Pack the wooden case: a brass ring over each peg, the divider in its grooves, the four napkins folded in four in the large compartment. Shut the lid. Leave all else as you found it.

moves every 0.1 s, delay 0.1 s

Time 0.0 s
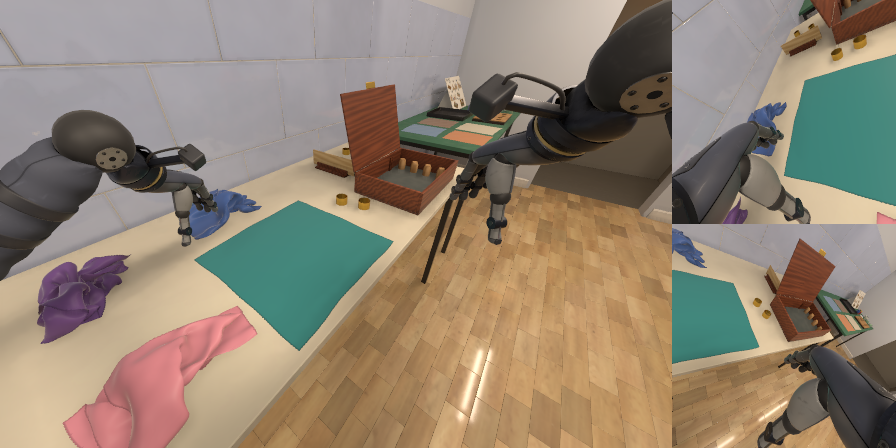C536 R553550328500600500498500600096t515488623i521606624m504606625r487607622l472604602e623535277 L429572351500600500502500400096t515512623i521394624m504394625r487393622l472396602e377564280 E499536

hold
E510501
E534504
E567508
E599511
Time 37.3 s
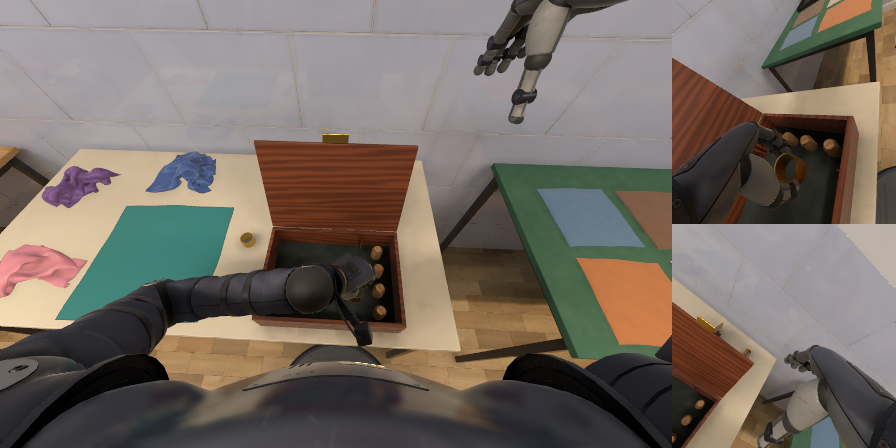C558 R554542331500600500499500600096t515488623i521606624m504606625r487607622l472604602e624527280 L514640293500600500427500432035t515479624i523429625m507428625r490458556l478459551e419617279 E500557

L529509488
L520516492
L512522495
L507525497
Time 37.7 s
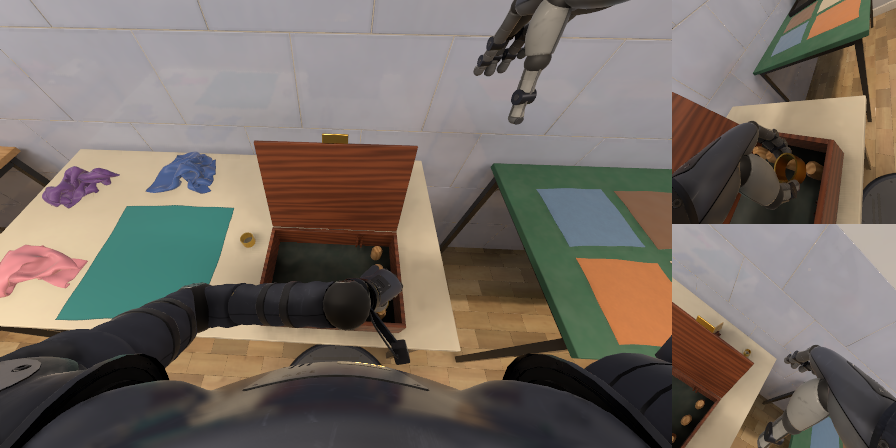C558 R554542331500600500499500600096t515488623i521606624m504606625r487607622l472604602e623527280 L528645287500600500425499434035t515479624i523429625m507428625r490458556l478459551e432621277 E500557

L504521498
L503515499t502483496m499509496r500499500
L502508499
hold
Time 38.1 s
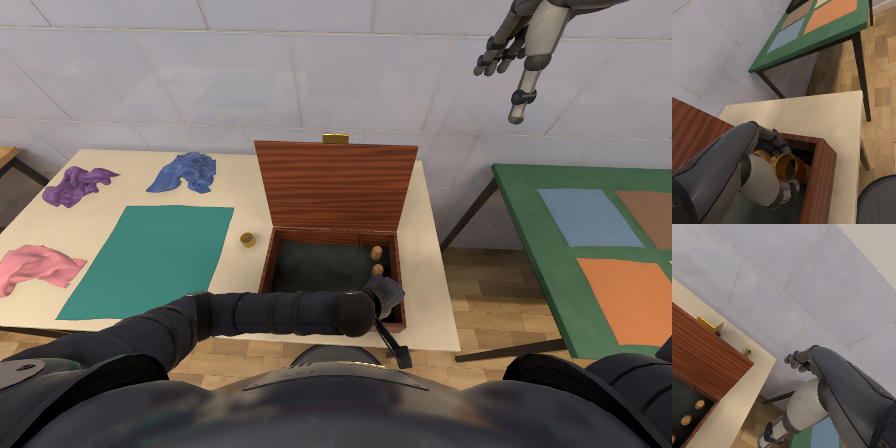C558 R554542331500600500499500600096t515488623i521606624m504606625r487607622l472604602e624527280 L530654287500600499425499434035t516479624i523429625m506428625r490458556l478459551e432623274 E500557

hold
hold
hold
L499502501e498498503
L500505501
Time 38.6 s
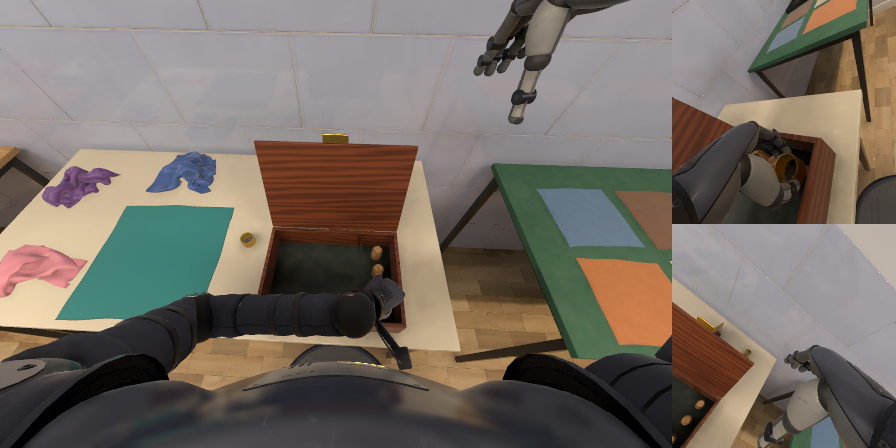C558 R554542331500600500499500600096t515488623i521606624m504606625r487607622l472604602e624527280 L530654286500600499425500434035t516479624i523429625m506429624r490457556l478459551e432623274 E500557

L500508500
L500509500
L499508500
L499506500
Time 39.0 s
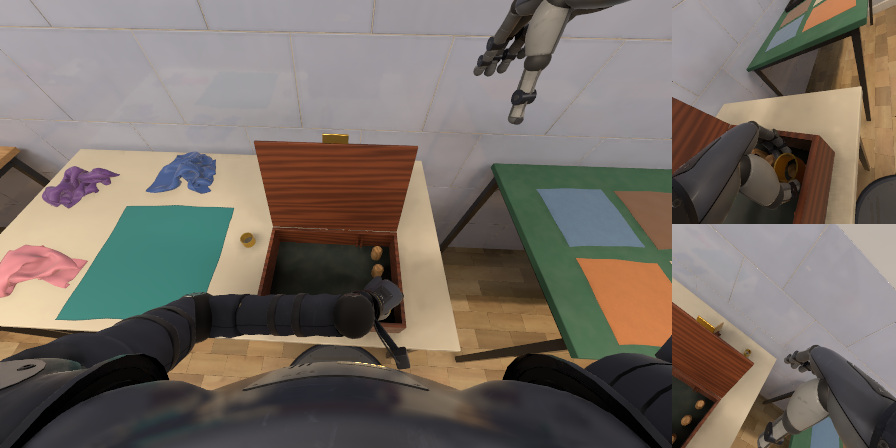C558 R554542331500600500499500600096t515488623i521606624m504606625r487607622l472604602e624527280 L530657287500600499425500434035t516479624i523429625m506429624r490457556l478459551e431623274 E500557

Lt500483496m500508498
hold
hold
Lt500491499i500504500m500505499
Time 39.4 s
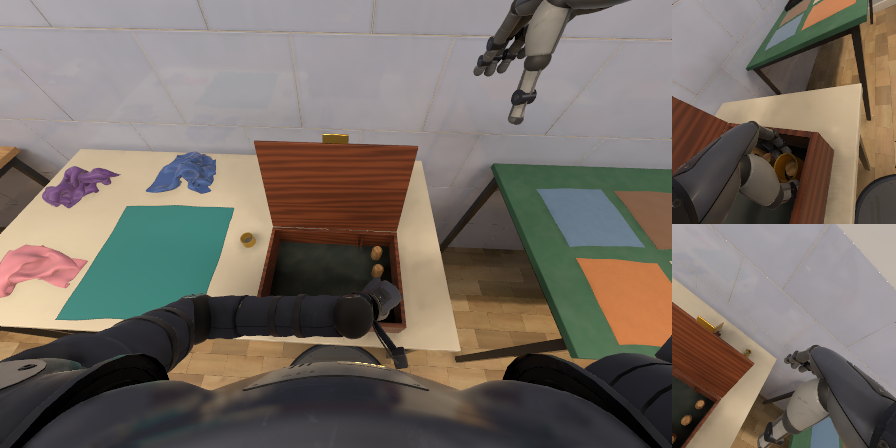C558 R554542331500600500499500600096t515488623i521606624m504606625r487607622l472604602e624527280 L529659287500600499425500434035t516479624i523429625m506428625r490457556l478459551e431623273 E500557

Lt501500500i500501500m500501500
Lt501502500i500499500m500499500
Lt500502500i500497500m500497500
Lt500503500i500496500m500496500
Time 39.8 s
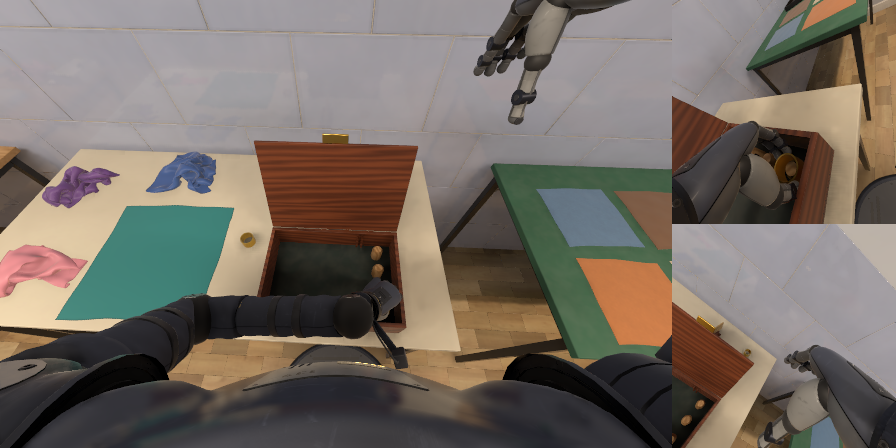C558 R554542331500600500499500600096t515488623i521606624m504606625r487607622l472604602e624527280 L529659287500600500425500434038t516481625i524428626m506428625r490457556l478459551e431623273 E500557

Lt500505500i500494500m500495500r500501502l500501501
L500500500t500506500i500495500r500502504l501503503
Lt500506500m500497500r500501503l501502505
Lr500501506
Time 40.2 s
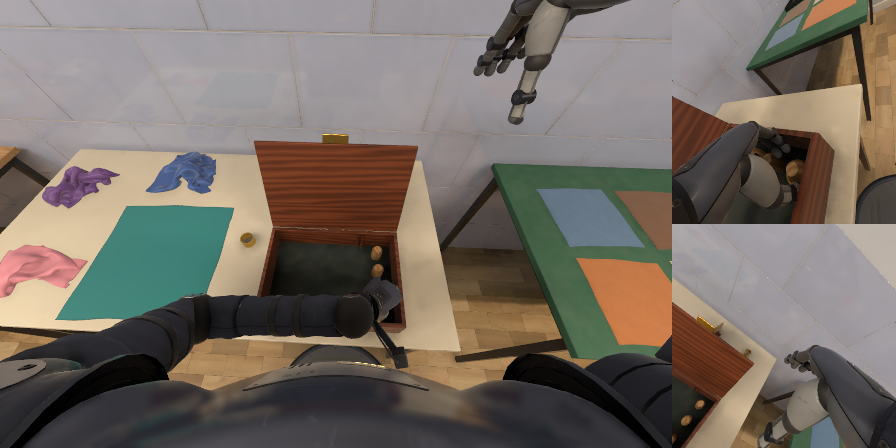C558 R554542331500600500499500600096t515488623i521606624m504606625r487607622l472604602e624527280 L530658287500600499425500434046t515484624i524422626m506422625r490458558l478460552e431623273 E500557

Lt500505500l500500502
Lr500501505l500499503
Lr500500502
Lr500500502l500500503
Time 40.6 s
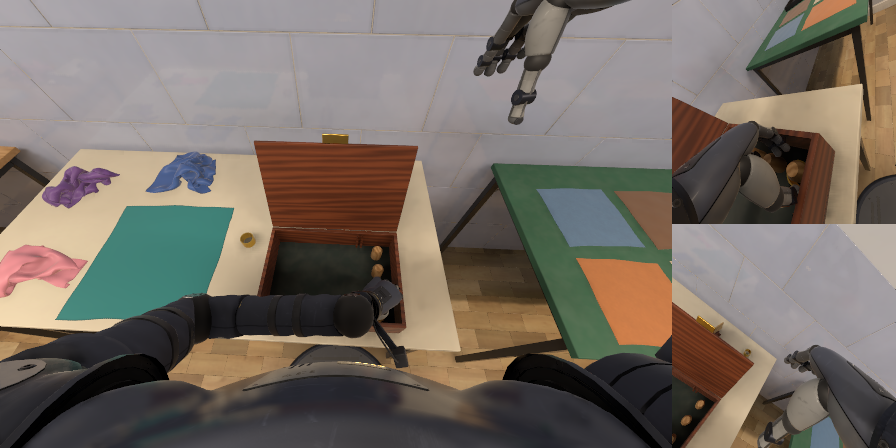C558 R554542331500600500499500600096t515488623i521606624m504606625r487607622l472604602e624527280 L530658287500600499425500434050t514486624i524421626m506421625r490460565l479461557e431623274 E500557

hold
hold
L500493499
L499485499
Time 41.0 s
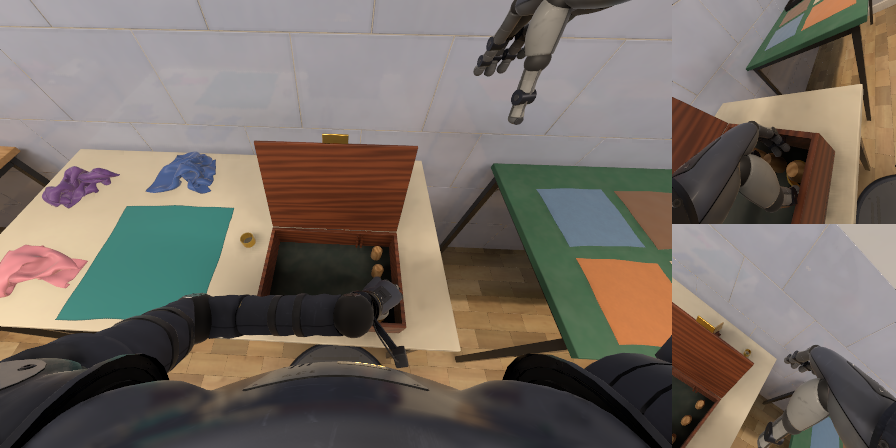C558 R554542331500600500499500600096t515488623i521606624m504606625r487607622l472604602e624527280 L530657287500600499425499434052t515488624i524421626m506421625r490460566l478461559e431623274 E500557

L498474500501500500500t501500500
L495468502t500498500i500499500
L488471506t500497500e495492513
L480479510t500499500i500499500m500499500
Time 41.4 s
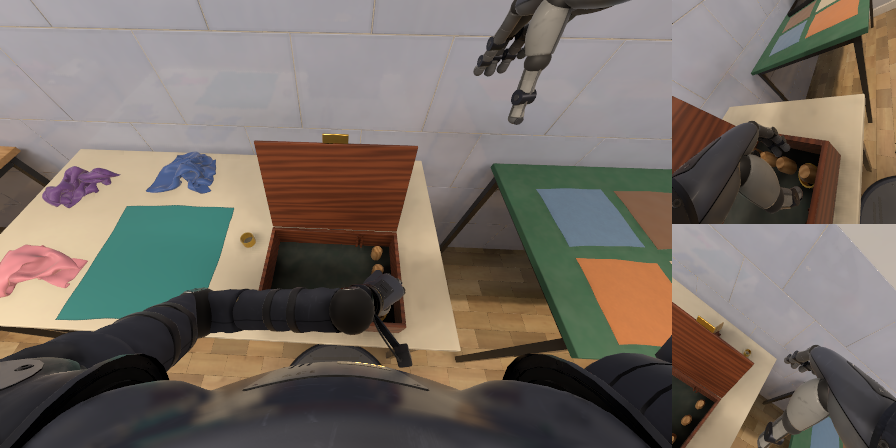C558 R554542331500600500499500600096t515488623i521606624m504606625r487607622l472604602e624527280 L527645288500600500425500434052t515487624i524421626m506421625r490460566l478461559e431621278 E500557

L471487514500499500500t500499500
L465493517t500501500i500499500
L462497518
L461498518499499500500i500499500m500499500
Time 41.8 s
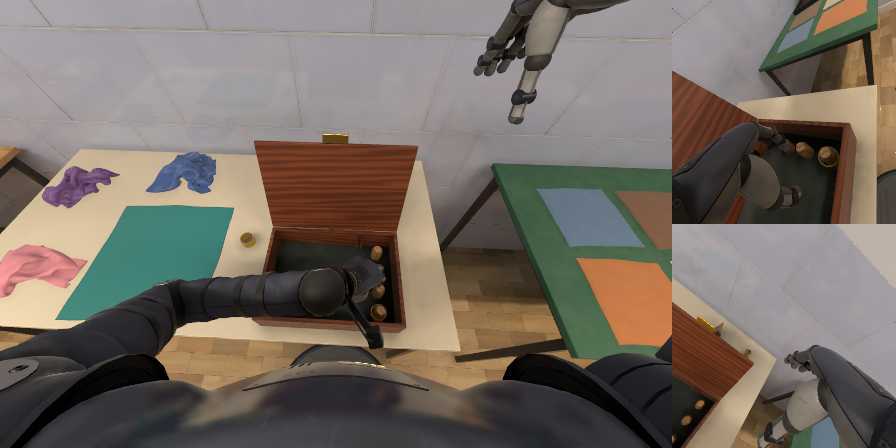C558 R554542331500600500499500600096t515488623i521606624m504606625r487607622l472604602e624527280 L515641294500600500425500433052t515487624i524420626m506420625r490460566l478461559e421617279 E500557

L461499519
L461499519500499500500i500499500m500499500
L461498518i500499500e460476494
L461499518500499500500t500501500i500498500m500499500e462474493
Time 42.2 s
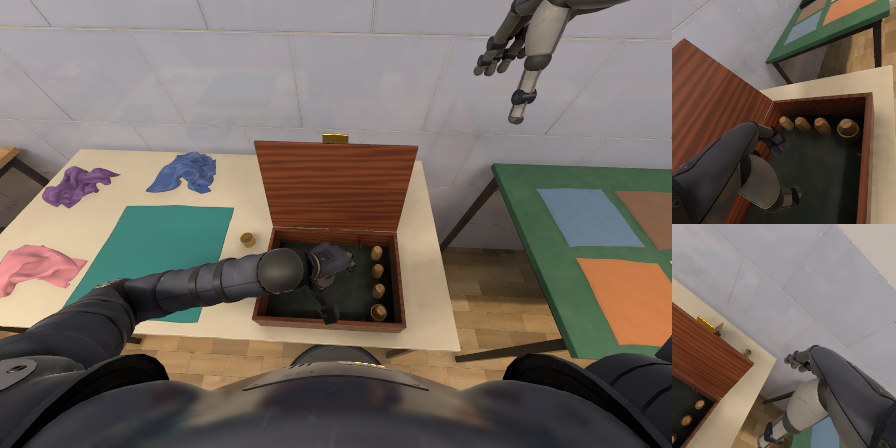C558 R554542331500600500499500600096t515488623i521606624m504606625r487607622l472604602e624527280 L497641302501600500426500433054t515487624i524419626m506419625r490460566l478461559e402609276 E500557

L461499519500498500500i500499500e464473490
L461498519t500502500i500499500m500499500
L460498519500499501500t500501500
L460499518t500501500i500499500m500499500
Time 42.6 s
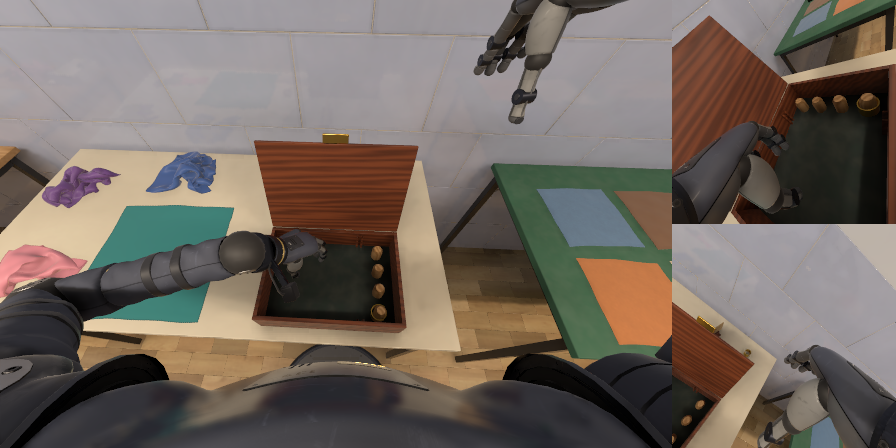C558 R554542331500600500499500600096t515488623i521606624m504606625r487607622l472604602e624527280 L480640310500600500427500431056t515489624i524418626m506418625r490460566l478461559e386597272 E500557

L461499518500499500500
L461499519t500501500i500499500m500498500
L461499519500499500500
L461498519t500501500i500499500
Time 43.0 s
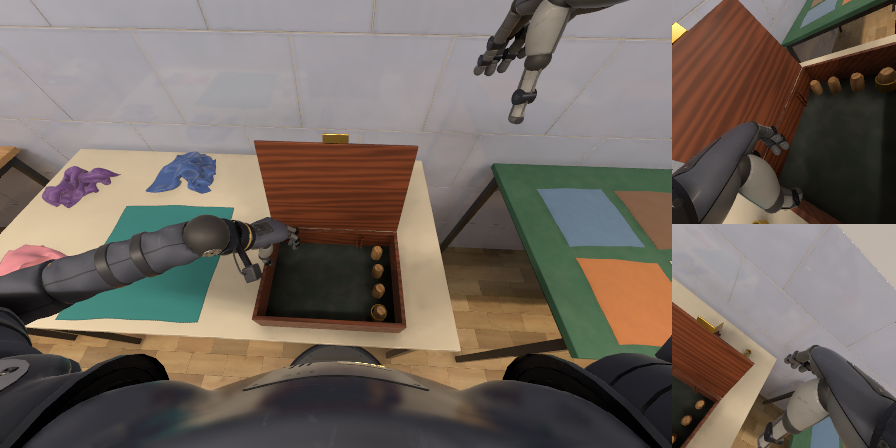C558 R554542331500600500499500600096t515488623i521606624m504606625r487607622l472604602e624527280 L460639319500600500429500430058t515490624i524417626m506416625r490460566l478461559e373582264 E500557

L461498519500499500500t500501500
L461499518500499500500t500502500i500499500m500499500
L461499518500499500500t500501500i500499500
L461499519500499500500t500501500i500499500
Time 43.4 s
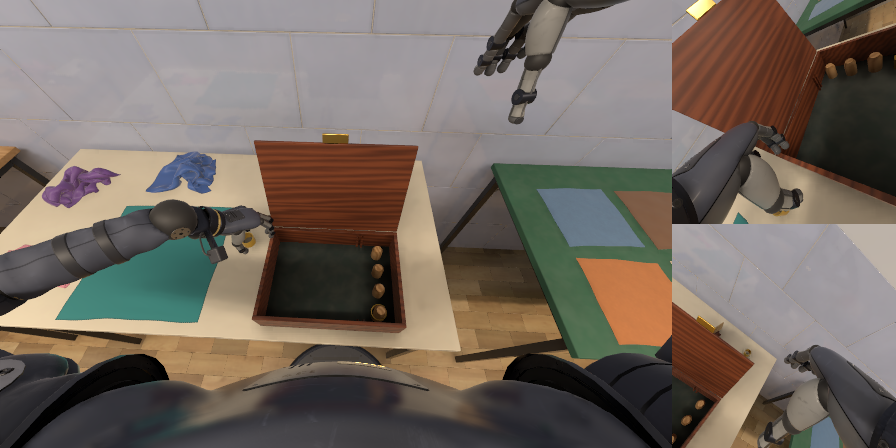C558 R554542331500600500499500600096t515488623i521606624m504606625r487607622l472604602e624527280 L443639327500600500429500429060t515491625i524416626m506415625r490460566l478461559e368573259 E500557

L464502521500499500500i500499500
L469506523500499500500
L478512525
L486518526
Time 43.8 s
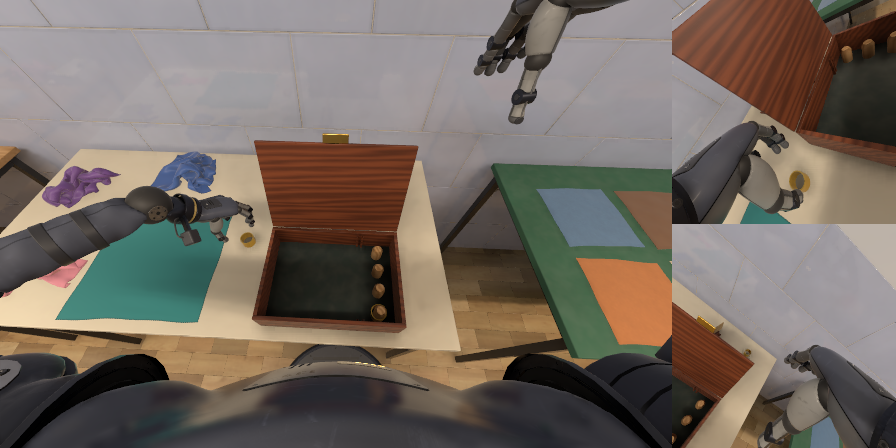C558 R554542331500600500499500600096t515488623i521606624m504606625r487607622l472604602e624527280 L430640336501600500430500428061t515491625i524415626m506415625r490460566l478461559e367571258 E500557

L492524521
L496528515t500499500m500501500
L498531508
L499530503e507511506
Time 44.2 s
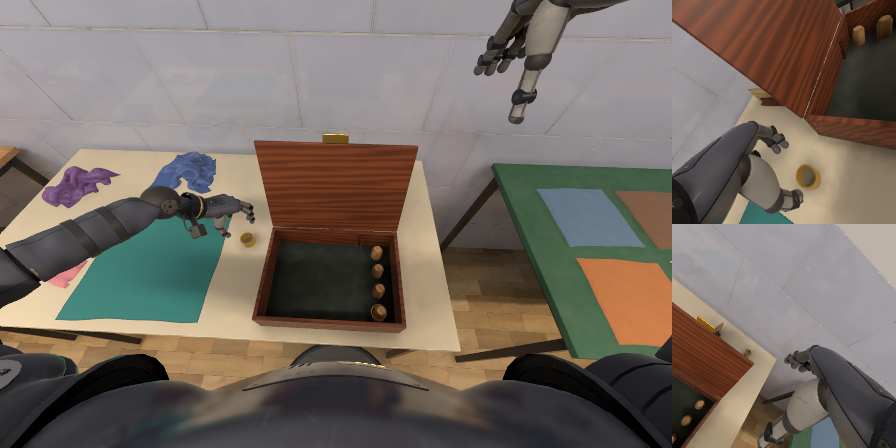C558 R554542331500600500499500600096t515488623i521606624m504606625r487607622l472604602e624527280 L427651344501600500430500428061t515491625i524415626m506416625r490460566l478461559e371577263 E500557

L500523500
L500514500
L500508499m500499500
hold
